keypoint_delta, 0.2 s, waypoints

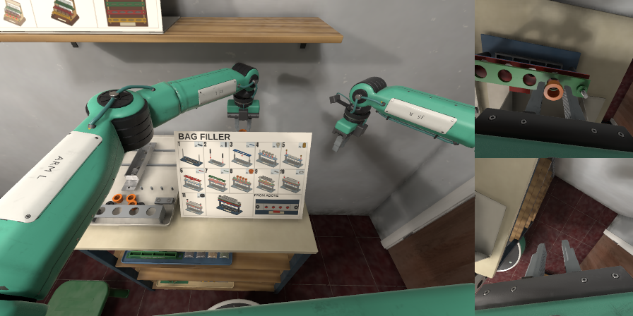R 369 469 511, 0 100 1, 80 0 60, 27. L 20 460 592, 0 100 0, 100 0 -3, 31. Base. Camera 627, 0 72 69, 100 0 0

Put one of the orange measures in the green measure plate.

L499508500470500500531500498 B500500500
